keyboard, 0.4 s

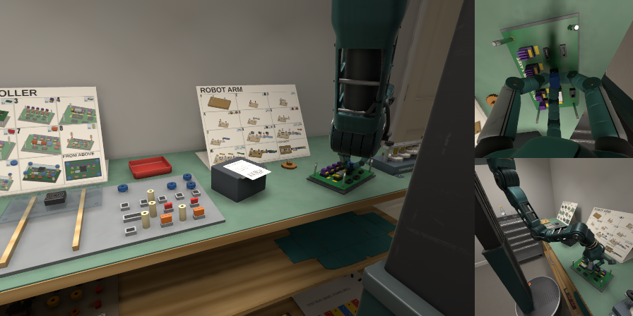R 370 310 778, 0 100 0, 1 0 -100, 14, tips 0 -15 152, 14 8 152, -12 7 151. Base. Camera 365, 1 36 93, 100 -3 0

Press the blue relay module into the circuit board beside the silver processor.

> a1 i2 l1 x13 thumb 0 -4 2 index 5 3 5 middle -5 3 3
